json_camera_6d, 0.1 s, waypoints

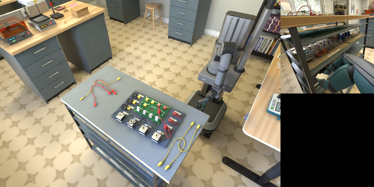R 447 137 1272, -15 99 -7, -97 -14 19, 5, tips 13 29 104, 12 55 106, 5 37 52. Base. Camera 1758, -5 -68 -73
{"arm": {"position": [0.447, 0.137, 1.272], "rotation": [-0.178, -0.094, -0.979, -0.972, -0.137, 0.190], "gripper": 0.005, "thumb": [0.013, 0.029, 0.104], "index": [0.012, 0.055, 0.106], "middle": [0.005, 0.037, 0.052]}, "base": [0.000, 0.000, 0.000]}

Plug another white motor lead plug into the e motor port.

{"arm": {"position": [0.443, 0.092, 1.224], "rotation": [-0.178, -0.094, -0.979, -0.972, -0.137, 0.190], "gripper": 0.000, "thumb": [0.014, 0.037, 0.102], "index": [0.014, 0.046, 0.103], "middle": [0.005, 0.038, 0.052]}, "base": [0.000, 0.000, 0.000]}
